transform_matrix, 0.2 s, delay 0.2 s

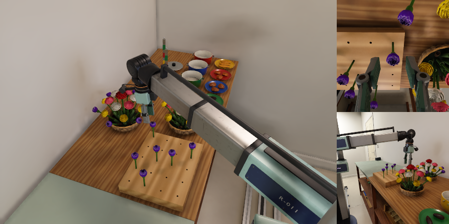R 443 661 117, 1 -11 -99, 100 5 0, 42. Camera -258 335 773, 73 25 -64, 33 -94 1
matrix: -0.051 0.999 0.006 0.443 0.993 0.052 -0.107 0.661 -0.107 0.000 -0.994 0.117; gripper: 0.042

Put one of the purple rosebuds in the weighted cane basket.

matrix: -0.093 0.996 -0.017 0.322 0.991 0.094 0.096 0.649 0.097 -0.008 -0.995 0.120
